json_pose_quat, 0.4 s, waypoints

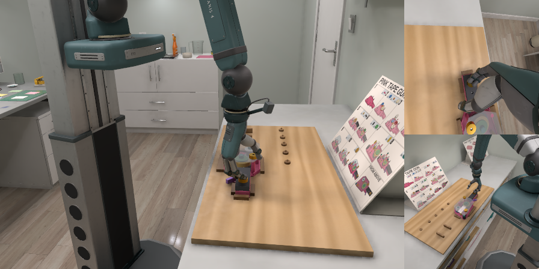R 530 -72 94, 34 49 -80, -46 -65 -60, 52, tips 15 13 125, 24 79 125, 7 80 125. Base. Camera 771 -843 493, -41 84 -36, 90 43 -3
{"arm": {"position": [0.530, -0.072, 0.094], "rotation": [0.303, -0.904, 0.286, -0.093], "gripper": 0.052, "thumb": [0.015, 0.013, 0.125], "index": [0.024, 0.079, 0.125], "middle": [0.007, 0.080, 0.125]}, "base": [0.000, 0.000, 0.000]}

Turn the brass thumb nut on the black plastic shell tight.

{"arm": {"position": [0.531, -0.069, 0.087], "rotation": [0.301, -0.898, 0.305, -0.102], "gripper": 0.070, "index": [0.029, 0.103, 0.123], "middle": [0.005, 0.094, 0.128]}}
